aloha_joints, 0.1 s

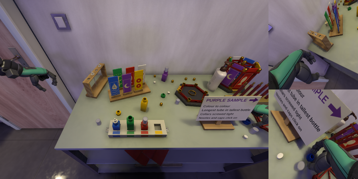R joints 56 79 -84 51 148 -48 -83, 418 -627 828, 0 -1 -100, 90 43 -1, 37, tips 15 21 125, 24 73 126, 6 74 125, -10 41 66, -21 39 59. L joints 39 63 -21 75 85 -68 -37, 543 459 967, 1 0 -100, -86 50 -1, 38, tips 15 -20 125, 23 -74 125, 6 -73 125, -10 -40 66, -21 -39 60. Torso joints 302. Base. Head 0 40. Camera 115 0 1361, 71 0 -70, 0 -100 0
[0.679, 1.091, -0.372, 1.308, 1.488, -1.191, -0.641, 0.40, 0.015, -0.020, 0.125, 0.023, -0.074, 0.125, 0.006, -0.073, 0.125, -0.010, -0.040, 0.066, -0.021, -0.039, 0.060, 0.983, 1.376, -1.473, 0.885, 2.580, -0.839, -1.449, 0.39, 0.015, 0.021, 0.125, 0.024, 0.073, 0.126, 0.006, 0.074, 0.125, -0.010, 0.041, 0.066, -0.021, 0.039, 0.059, 0.302, 0.000, 0.000, 0.000, 0.000, 0.705]

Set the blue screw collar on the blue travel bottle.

[0.680, 1.091, -0.372, 1.308, 1.488, -1.191, -0.642, 0.39, 0.015, -0.021, 0.125, 0.023, -0.074, 0.125, 0.006, -0.073, 0.126, -0.010, -0.040, 0.066, -0.021, -0.039, 0.060, 0.961, 1.351, -1.468, 0.853, 2.602, -0.836, -1.475, 0.39, 0.015, 0.021, 0.125, 0.024, 0.073, 0.126, 0.006, 0.073, 0.125, -0.010, 0.040, 0.065, -0.021, 0.039, 0.059, 0.302, 0.000, 0.000, 0.000, -0.001, 0.705]
